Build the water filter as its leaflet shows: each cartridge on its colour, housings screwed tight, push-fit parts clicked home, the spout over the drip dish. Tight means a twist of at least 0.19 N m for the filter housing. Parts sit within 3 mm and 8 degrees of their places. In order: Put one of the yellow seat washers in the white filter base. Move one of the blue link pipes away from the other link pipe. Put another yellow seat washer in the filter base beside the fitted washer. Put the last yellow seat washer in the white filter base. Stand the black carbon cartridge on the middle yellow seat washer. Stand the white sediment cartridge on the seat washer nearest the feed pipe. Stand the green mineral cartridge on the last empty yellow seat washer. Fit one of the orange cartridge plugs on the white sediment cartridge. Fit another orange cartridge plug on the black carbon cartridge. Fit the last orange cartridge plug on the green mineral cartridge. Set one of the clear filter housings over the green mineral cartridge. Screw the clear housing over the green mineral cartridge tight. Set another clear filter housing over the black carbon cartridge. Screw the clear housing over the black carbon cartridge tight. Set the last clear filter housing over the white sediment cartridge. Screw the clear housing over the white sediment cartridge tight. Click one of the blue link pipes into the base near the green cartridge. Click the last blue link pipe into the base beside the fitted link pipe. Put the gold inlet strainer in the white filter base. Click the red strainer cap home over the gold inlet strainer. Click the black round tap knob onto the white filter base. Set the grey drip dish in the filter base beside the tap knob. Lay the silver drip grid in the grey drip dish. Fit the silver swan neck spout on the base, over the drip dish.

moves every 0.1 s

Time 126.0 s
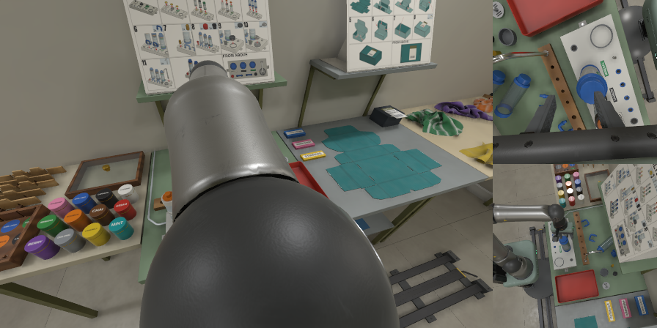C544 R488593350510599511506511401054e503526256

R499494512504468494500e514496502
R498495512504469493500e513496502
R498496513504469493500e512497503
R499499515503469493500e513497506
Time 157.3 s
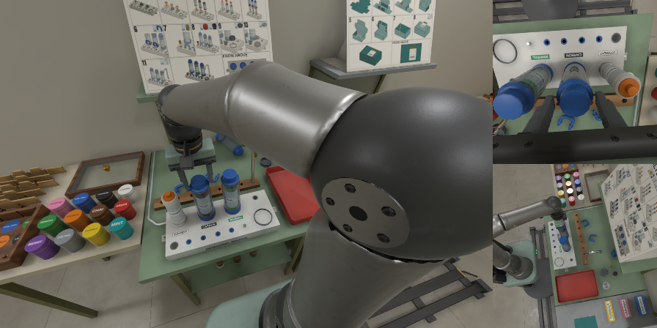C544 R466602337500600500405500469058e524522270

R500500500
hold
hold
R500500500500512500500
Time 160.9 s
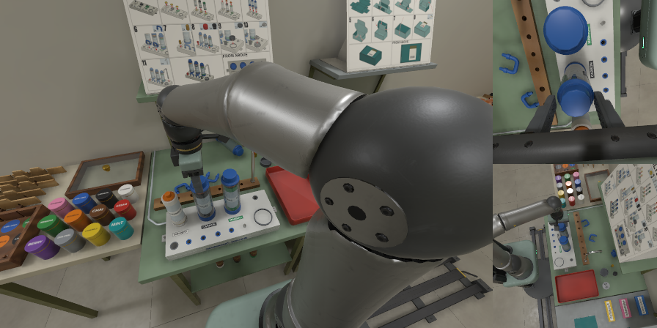C544 R466603337500600500524500403054e523522271

hold
hold
hold
R501493500500499500500
R503483500500497500500
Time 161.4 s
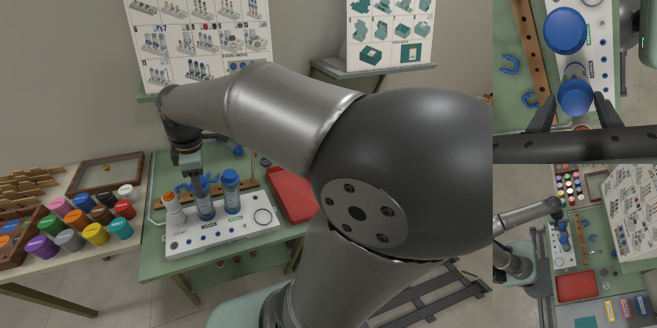C544 R466601337500600500524500403054e524522270

R512473502502491498500
R521468506505483496500
R525475514506476495500
R524487523506472493500
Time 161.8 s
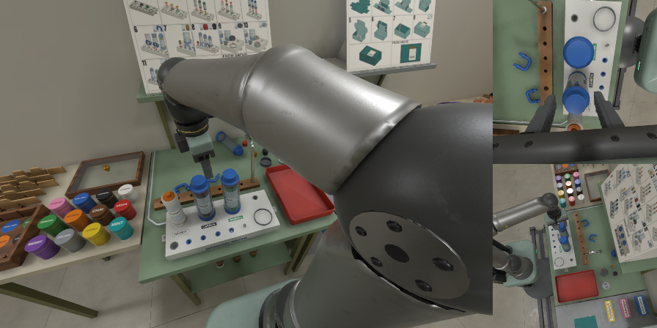C544 R474589340504600507546504411054e526522265

R521500532505471492500
R517510538505471491500
R514518542505470490500
R511522544505471489500
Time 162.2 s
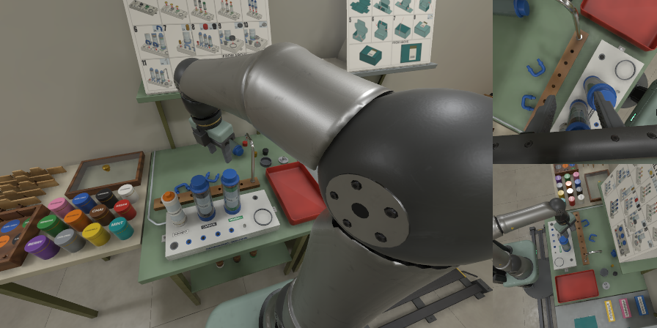C544 R482593356512598518581501441054e524522271

R509524544505471489500
R507526544504471488500
R506527542502472486500
R504529542501473485500
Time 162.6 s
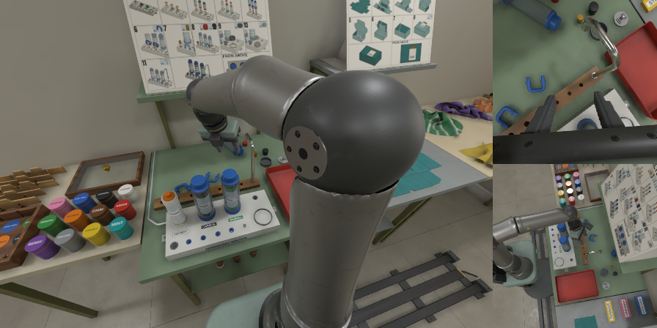C544 R485604376520593530597486481054e520524285

R502531541501474484500
R501531540501474483500
R500531541501473483500
R500531541501473484500
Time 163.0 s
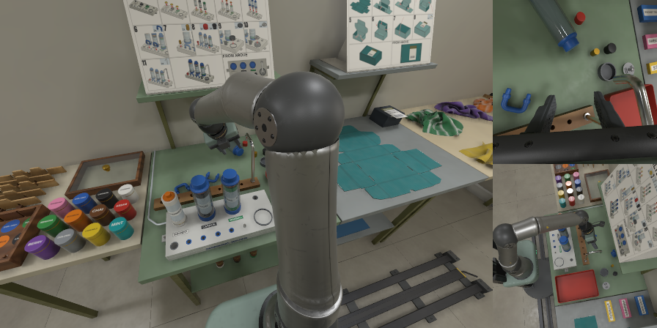C544 R486618394529587540590461520054e514530301

R500531540501473484500
R499531539501474485500
R501528533501481489500
R503524526501488493500
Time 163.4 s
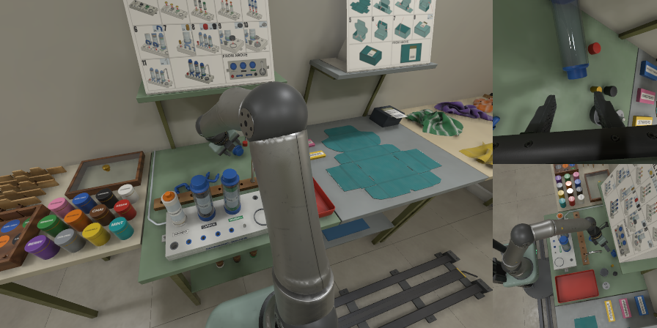C544 R487631410530580551567444549054e509537314

R502514514501494496500
R500505504501498499500
hold
hold
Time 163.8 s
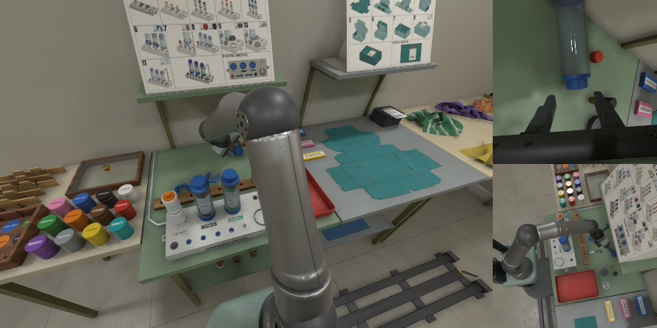C544 R487635414530579554562441552054e508540317

R504509508
R508517515500499500500
R510521517
R508519514
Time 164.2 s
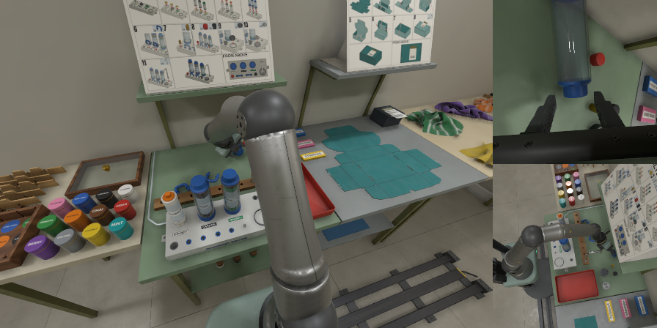C544 R490641419529579554562441552054e508543322

R505514510
R503508506
R502504503
hold
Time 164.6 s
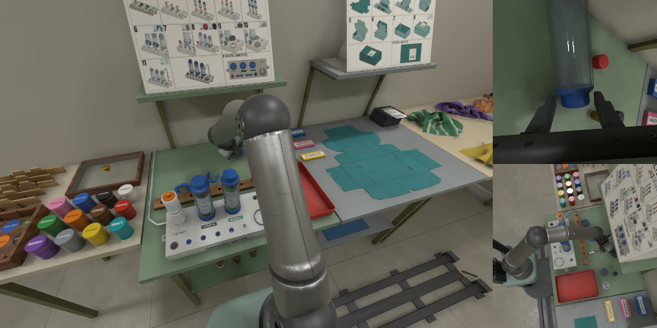C544 R491645423529579554562441552054e507546325

hold
R500500500500500500474
R500500500
hold
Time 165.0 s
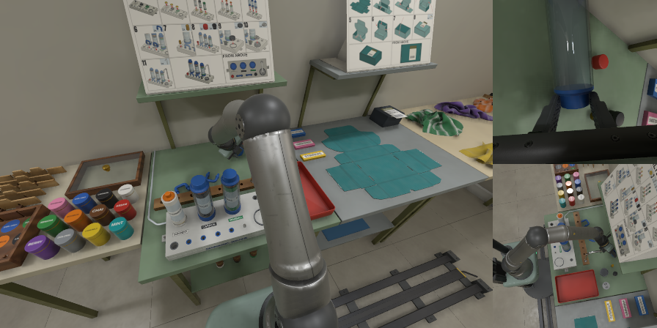C544 R492645423529579554562441552040e507546325

hold
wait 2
R499491499
R498480496500499499500
R494468487500494494500
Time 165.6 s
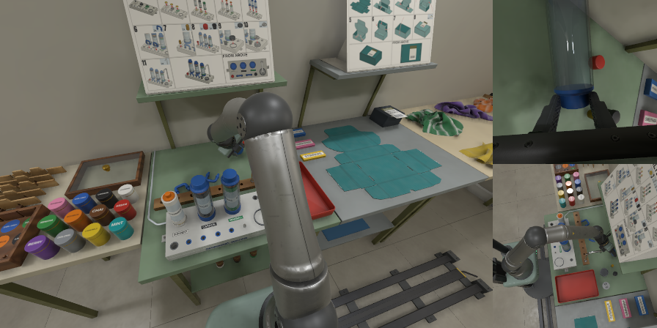C544 R491641422530579554561441553040e508544323

R489461477500489489500
R483459468500485485500
R480462462500483483500
R479462460500482482500
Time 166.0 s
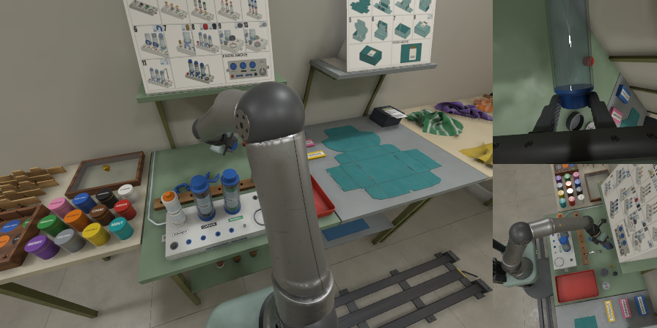C544 R484624408533572561535431563040e508535308

R479462460500482482500
R479463460500483481500
R480462460499485479500
R480462460499486478500
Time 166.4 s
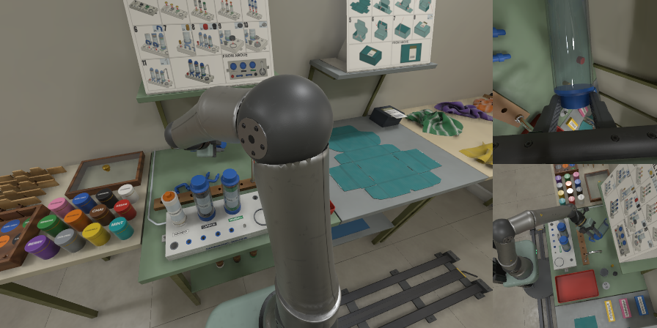C544 R475607390536562570495427568040e510528293

R479463460499486478500
R478462460499486479500
R479462460499486478500
R479462460499486478500
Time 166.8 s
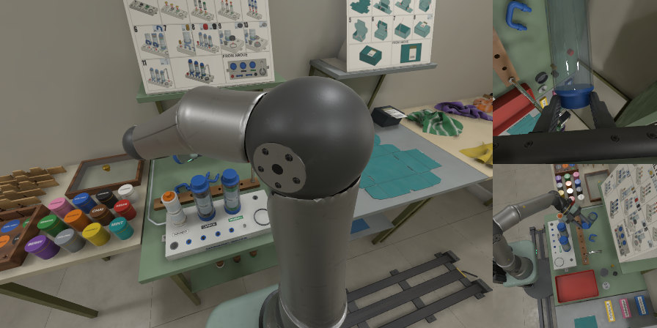C544 R466590372539550577457436563040e513524281

R478462460498487478500
R478462460498488478500
R478462460499489477500
R479462459499490476500
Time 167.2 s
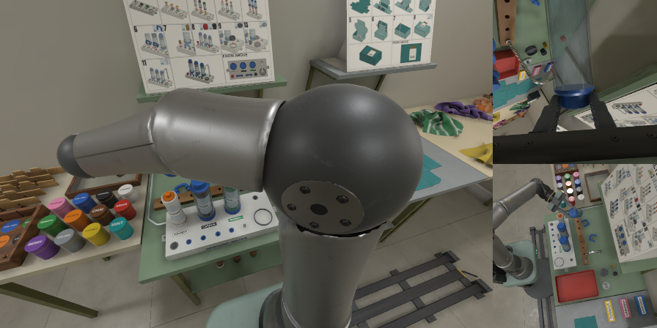C544 R457573354539539584426458553040e515523274

R479462460499491476500
R479463460499492475500
R479468461498492476500
R484490471499494482500
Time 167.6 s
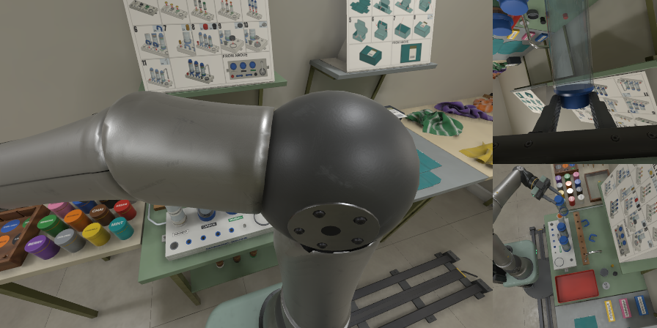C544 R448557336539527588410491543040e512523272

R490510482500496489500
R495513493
hold
R501501500500500500500
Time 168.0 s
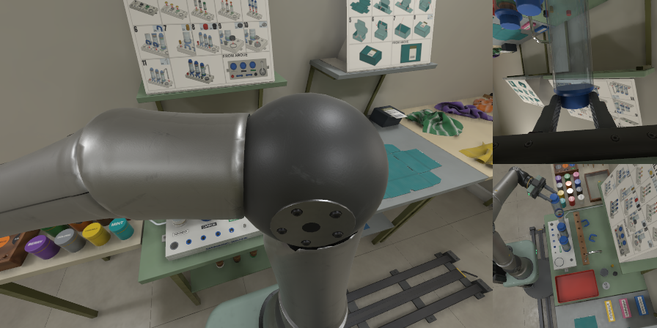C544 R445560331539523589408500540040e509524273

hold
R500501500
R500505500
R500511500499500500500
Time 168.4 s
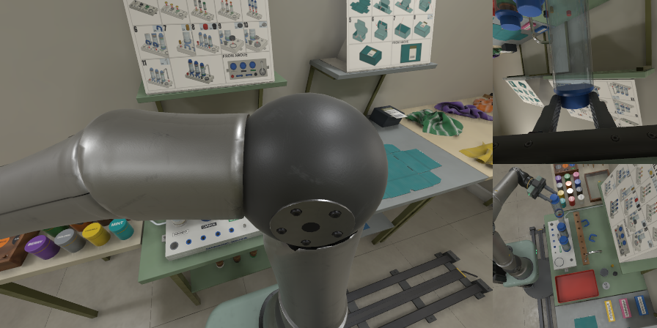C544 R445561331539523589408500540040e509524273

R500519500
R500526500
R499533500
R500536500
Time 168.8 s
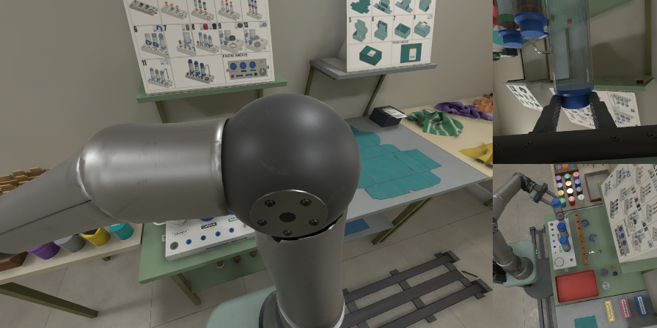C544 R445573331538523589408500540040e506525275

R500538500
R500538500e484507514
R500537500
R501536500
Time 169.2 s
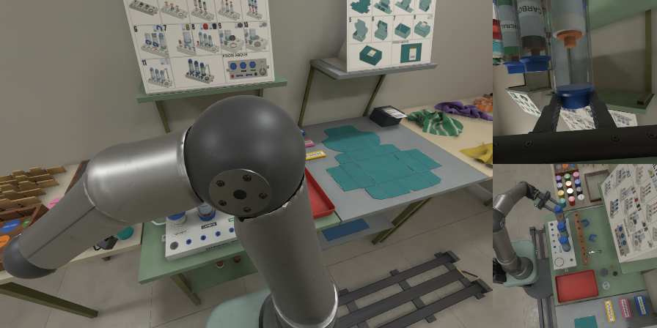C544 R445589331539523589408500540040e499528281

R500529499
R499521500
R500510500
hold
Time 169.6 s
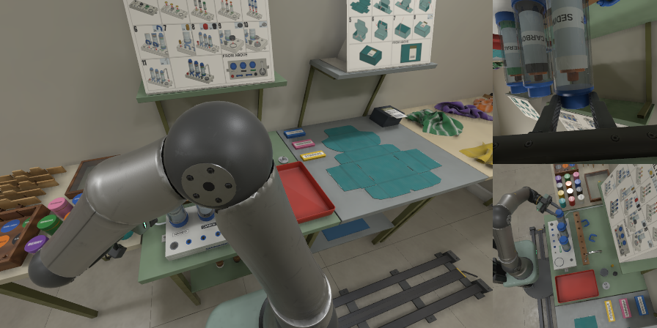C544 R445599331539523589408500540040e494530284

hold
R501501500500500500510
R501501500500500500507
R500500500
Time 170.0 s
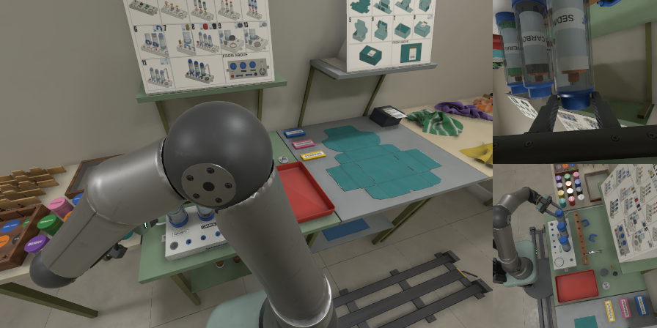C544 R445599331538523589408500539047e494530284

hold
hold
hold
R498494496499500500500
R497489493497499500500
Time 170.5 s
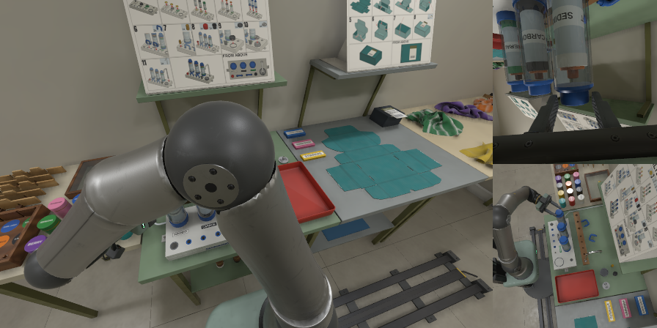C544 R444597330538524589408501539047e494530283

R497490493490498499500
R498493497482496498503
R500497500476495498500
R501501502472494498500
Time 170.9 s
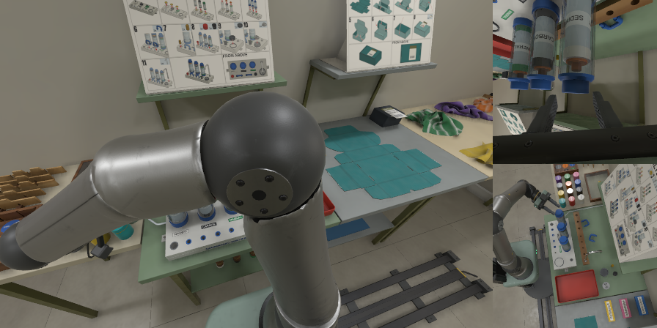C544 R444595329534549580406514531050e503526279

R500502503471492499500
R501501503472490501503
R501501502473488502500
R501501502473488502500
